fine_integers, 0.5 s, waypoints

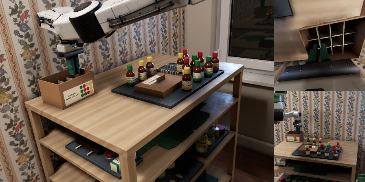R 938 82 106, 0 0 -100, -8 100 0, 13. Base. Camera 50 644 412, 64 -67 -38, -74 -66 -8
93780,8245,10572,1231,-31381,33,1272,0,0,0

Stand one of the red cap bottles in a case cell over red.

90189,-701,16403,1250,-31380,46,4172,10,5,2
